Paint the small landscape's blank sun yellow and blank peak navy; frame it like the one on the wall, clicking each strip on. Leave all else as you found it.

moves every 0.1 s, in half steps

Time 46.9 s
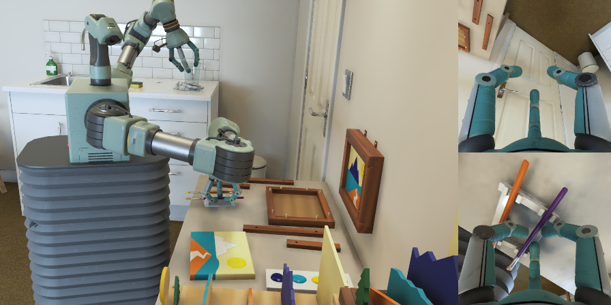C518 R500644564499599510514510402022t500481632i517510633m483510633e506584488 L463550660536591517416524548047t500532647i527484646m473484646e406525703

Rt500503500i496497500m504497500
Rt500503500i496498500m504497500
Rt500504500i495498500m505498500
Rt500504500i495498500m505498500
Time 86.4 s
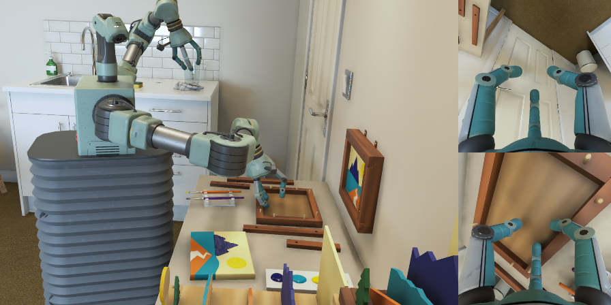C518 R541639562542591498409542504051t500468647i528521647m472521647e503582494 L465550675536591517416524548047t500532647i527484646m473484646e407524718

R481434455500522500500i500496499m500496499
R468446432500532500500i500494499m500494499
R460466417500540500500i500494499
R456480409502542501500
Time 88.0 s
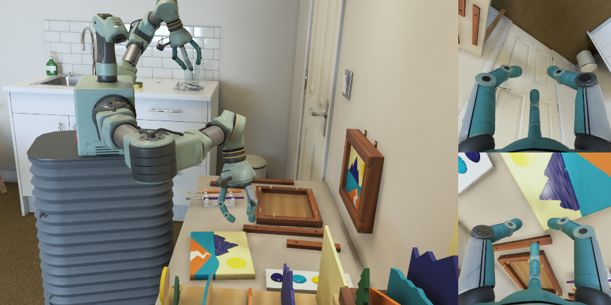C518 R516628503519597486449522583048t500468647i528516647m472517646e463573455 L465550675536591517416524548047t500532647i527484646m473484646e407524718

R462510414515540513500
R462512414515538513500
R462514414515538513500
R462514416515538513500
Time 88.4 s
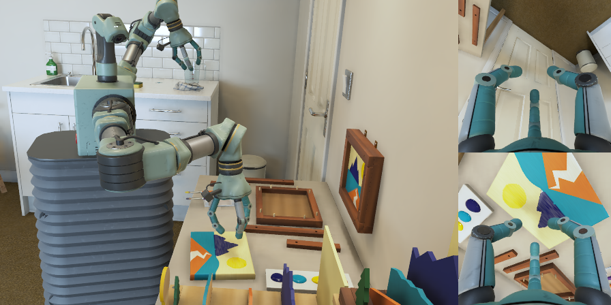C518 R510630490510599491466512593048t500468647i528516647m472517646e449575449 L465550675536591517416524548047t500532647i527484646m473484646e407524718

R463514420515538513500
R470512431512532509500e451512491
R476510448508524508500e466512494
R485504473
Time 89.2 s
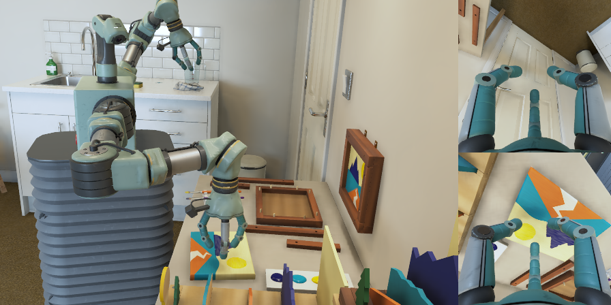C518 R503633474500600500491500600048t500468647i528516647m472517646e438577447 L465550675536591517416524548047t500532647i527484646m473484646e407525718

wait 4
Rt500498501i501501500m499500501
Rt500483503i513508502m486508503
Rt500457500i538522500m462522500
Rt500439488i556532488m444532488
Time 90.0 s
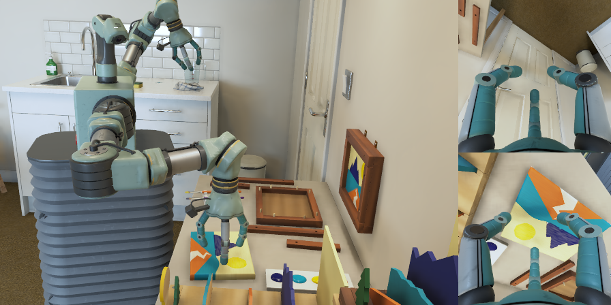C518 R503633474500600500491500600105t500438649i552530650m448530650e438577447 L465550675536591517416524548047t500532647i527484646m473484646e407525718

Rt500446480i552530479m448530479
Rt500465481i533519480m467519480
hold
Rt500489492
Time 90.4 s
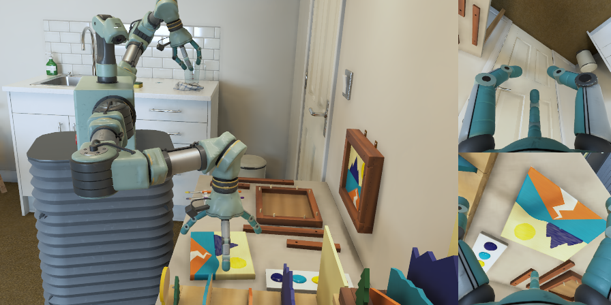C518 R503633474500600500491500600142t500394631i593553631m407554631e438577447 L465550675536591517416524548047t500532647i527484646m473484646e407525718

Rt500493494
Rt500498498
Rt500500499
R497504503
R497526505
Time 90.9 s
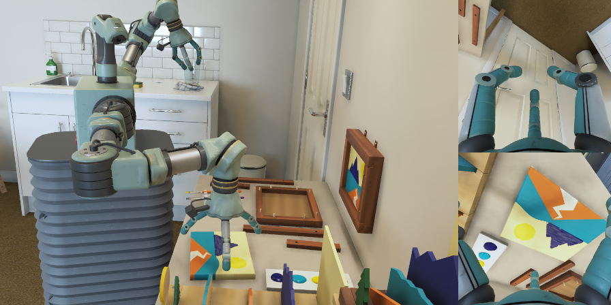C518 R503634474500600500491500600142t500391627i593554631m407554631e438577447 L465550675536591517416524548047t500532647i527484646m473484646e407525718

R495548505
R495556505
R497550503
R497536503
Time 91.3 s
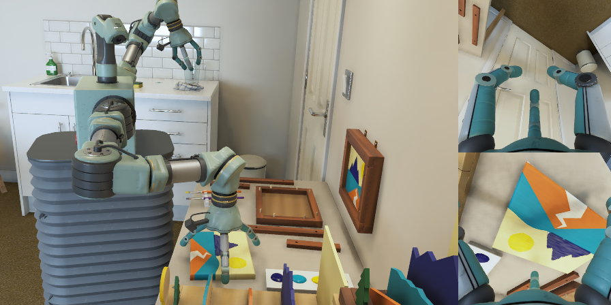C518 R502643475499600500491500600142t500391627i593554631m407554631e438578447 L465550675536591517416524548047t500532647i527484646m473484646e407525718

R496526501
hold
R498506500
hold
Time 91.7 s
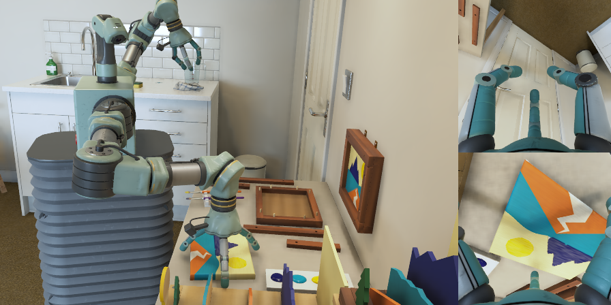C518 R502645475500600498491502600142t500391627i593554631m407554631e439578447 L465550675537591517416524548047t500532647i527484646m473484646e407525718

R498502500
hold
Ri493496507m508495507
Ri488493510m512493510
Ri483490512m517490512
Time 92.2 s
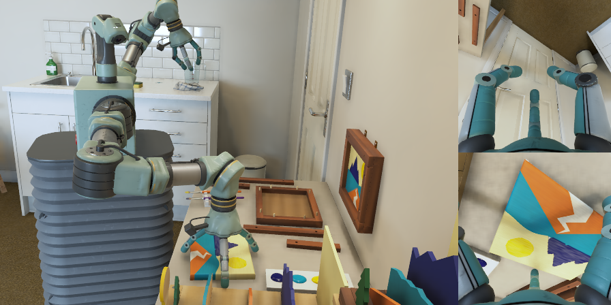C518 R502646475500600498491502600142t500391627i588551635m413550636e439578447 L465550675536591517416524548047t500532647i527484646m473484646e407525718

Ri482490511m518490510
Ri482490509m518490509
Ri481492509m519492509
R498502500504500499500i481494508m521494508
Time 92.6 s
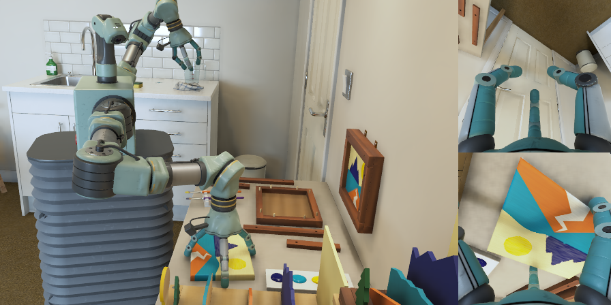C518 R502645475500600499491501600142t500391627i581544641m419543641e439578447 L465550675536591517416524548047t500532647i527484646m473484646e407525718

Ri482496507m522496508
Ri483498506m520497507
Rm518498506
Ri484499506
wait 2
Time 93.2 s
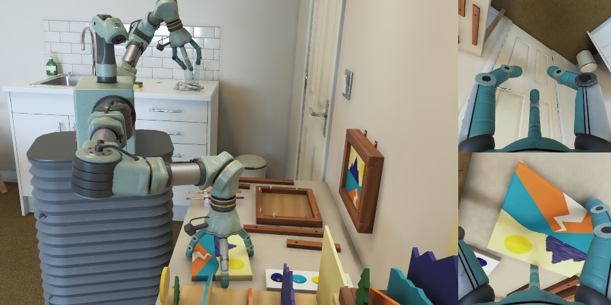C518 R503645475501600499491501600142t500391627i578544642m424543643e438578447 L465550675536591517416524548047t500532647i527484646m473484646e407525718

R498494500
R498482500
R498464500
R496452501
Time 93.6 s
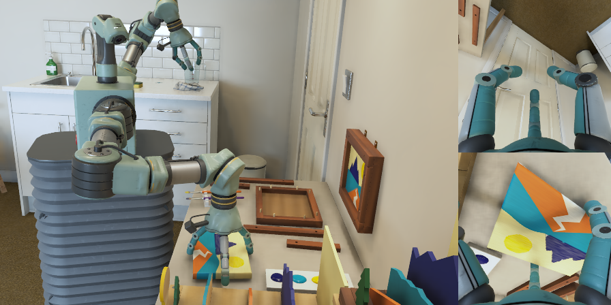C518 R503643475500600500491500600142t500391627i576543643m426542644e438578447 L465550675536591517416524548047t500532647i527484646m473484646e407525718

R496458501
Ri488499504m515498504
Rm517498505
Rm517497505
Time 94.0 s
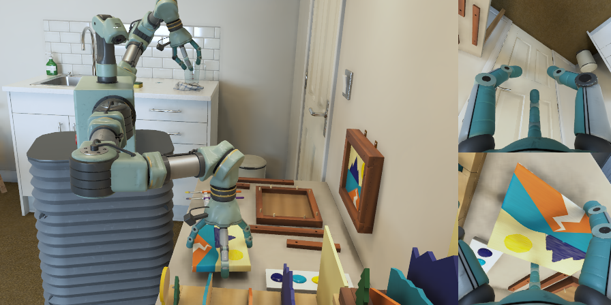C518 R502639475500600500491500600142t500391627i575543643m428542644e437577447 L465550675536591517416524548047t500532647i527484646m473484646e407525718

hold
R499492502
R502470508
R508448517
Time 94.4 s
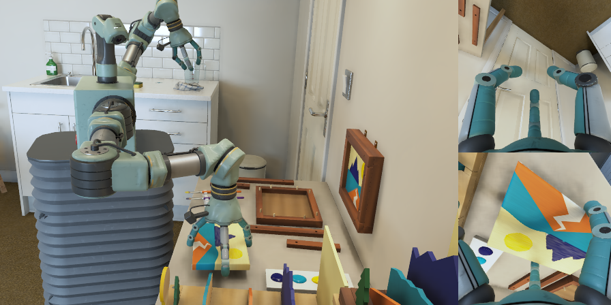C518 R503636475500600500491500600142t500391627i576544643m431541646e438577447 L465550675536591517416524548047t500532647i527484646m473484646e407525718

R526442543500502500500
R546452574
R561466595500504502500
R567474604500504502500
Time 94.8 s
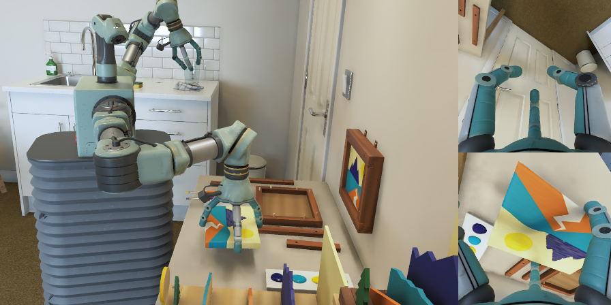C518 R511629488500600500492500600142t500391627i575544643m432541646e449575450 L465550675536591518416524548047t500532647i527484646m473484646e407525718

R568480605502506500500e613482544 Le504500499
R566482606
R566484606501504498500
R566486608502504500500
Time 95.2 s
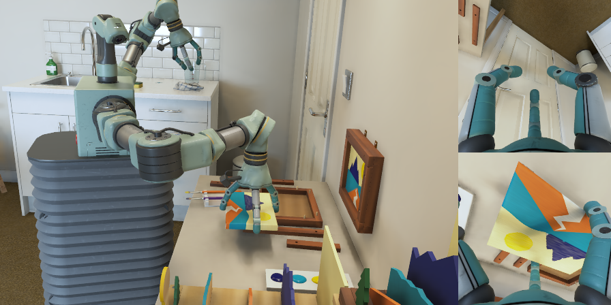C518 R523626506500600501495499600142t500391627i575544643m432540646e468572458 L465550675536591518416524548047t500532647i527484646m473484646e408525718

R568494607500504500500
R568498607500504500500
R568502605500504500500
R568504605502506500500
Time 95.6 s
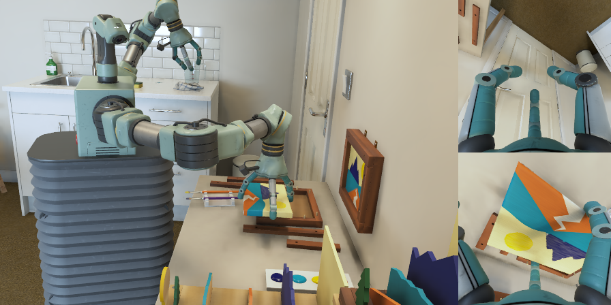C518 R535627525499600500498500600142t500391627i575544643m432540646e486570471 L465550675536591517416524548047t500532647i527484646m473484646e407525718

R567508604
R568512605501504498500
R567514604501504498500
R565514602
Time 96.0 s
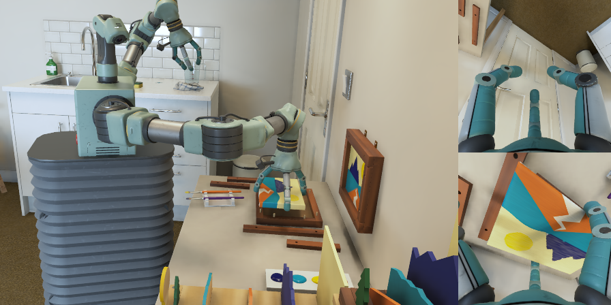C518 R546629541499600501500499600142t500391627i575544643m432540646e500570488 L465550675536591517416524548047t500532647i527484646m473484646e407525718

R555514586502504500500
R542512568
R526506539
hold
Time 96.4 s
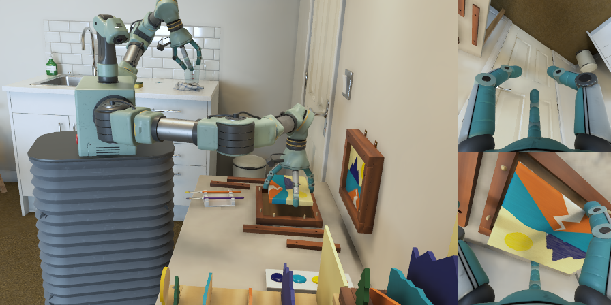C518 R555632555499600501502499600142t500391627i575544643m432540646e507572502 L465550676536591517416524548047t500532647i527484646m473484646e407525718

R500496502
R496496499500500498500
hold
hold
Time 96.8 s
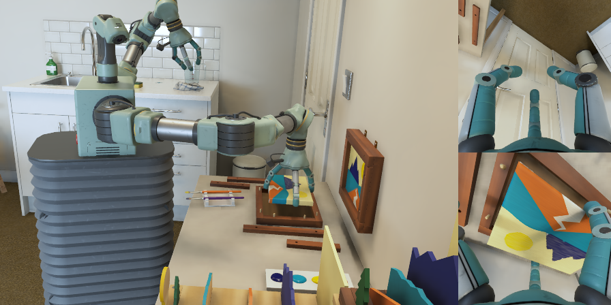C518 R555632555500600501502499600142t500391627i575544643m432540646e507572502 L465550675537591517416524548047t500532647i527484646m473484646e407525718

R495508489
R491520479
R490530476501498498500
R492526481
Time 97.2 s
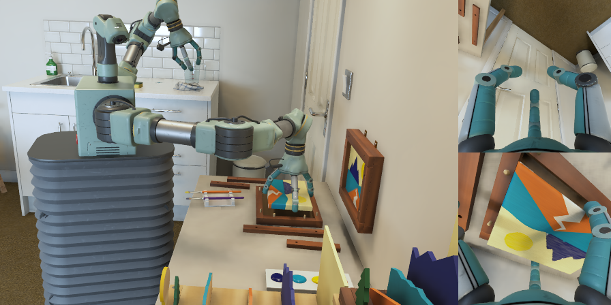C518 R554636552501600501502499600142t500391627i575544643m432540646e506574500 L465550675536591517416524548047t500532647i527484646m473484646e407525718

R493522489
R497516495500500500500
R498512499
R498510500
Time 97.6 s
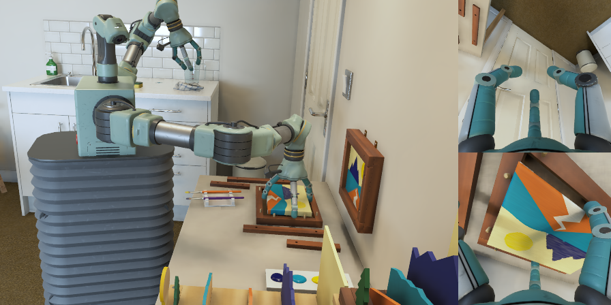C518 R554639551501600501501499600142t500391627i575544643m433540646e506576498 L465550675536591517416524548047t500532647i527484646m473484646e407525718

R498506500
hold
hold
hold
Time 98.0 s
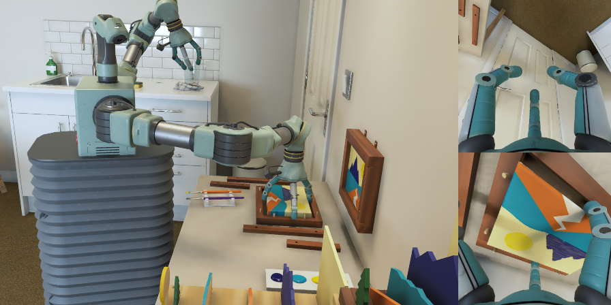C518 R554640551501600501501499600142t500391627i575544643m433540646e506577498 L465550675536591517416524548047t500532647i527484646m473484646e407525718

hold
R498498499
R497498497
hold
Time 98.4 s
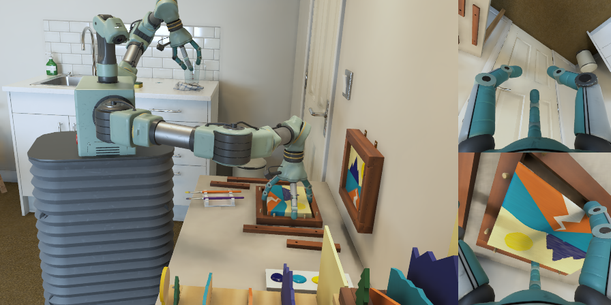C518 R554640551501600501501499600142t500391627i575544643m433541646e506577498 L465550675536591517416524548047t500532647i527484646m473484646e407525718

hold
hold
Ri506503496m493504497
Ri515508490m484509491
R498498500i517510488m482510490
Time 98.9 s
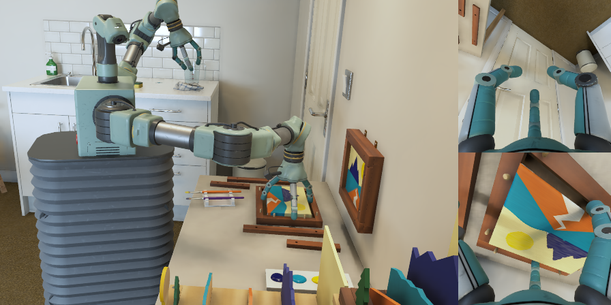C518 R554640551501600501501499600142t500391627i580547640m427544644e505577498 L465550675536591517416524548047t500532647i527484646m473484646e407525718

R498498500i511506492m485508490
Ri499499501m494502497
Ri494496505m500499501
Rm502498503
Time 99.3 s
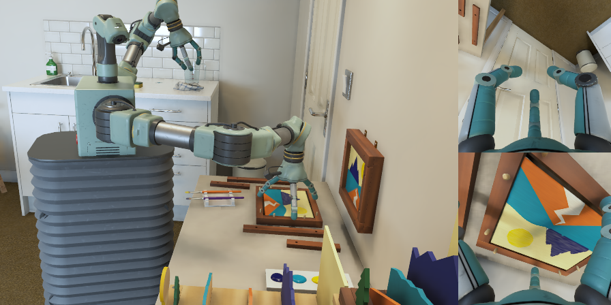C518 R554640551501600501501499600142t500391627i588551635m414551636e506577498 L465550675536591517416524548047t500532647i527484646m473484646e407525718

Ri496498503
Ri498499502
Rm501499501
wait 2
R498474500t500505504i489494506m513492507
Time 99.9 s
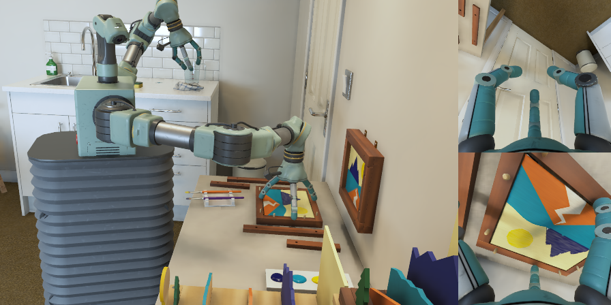C518 R554640551501600501501499600142t500391627i584549639m416549639e506577498 L465550675536591517416524548047t500532647i527484646m473484646e407525718

R498450500t500513511i482490508m519489508
R493426506501500496500m517490506
R486420511502500491500t500512509m508495502
R475438524506502482500t500512508i491495501m509495500
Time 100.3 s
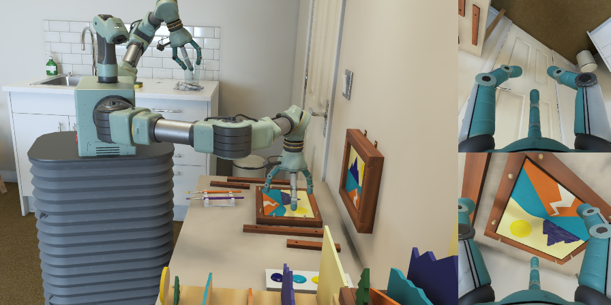C518 R553630552503600502501498600142t500405638i567539646m434538646e505571497 L465550675536591517416524548047t500532647i527484646m473484646e407525718

R463462535509502477500t500512507i489493500m511494500
R455486545510502473500t500512506i490494500m511494500
R452492548512504471500t500513503i490494500m511494500
R447494555513504468500t500513502i490494500m511493500
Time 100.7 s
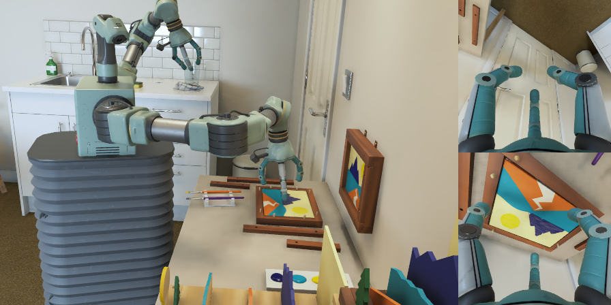C518 R547626559518598507502492600120t500421646i555532647m447531646e503570493 L465550675536591517416524548047t500532647i527484646m473484646e407525718

R442494561514504470500t500513500i490494500m511494500
R437496566512504473500t500511500i490494500m511494500
R434500571509504477500t500511500i490494500m511494500
R435502573507504486500t500511500i490494500m510494500
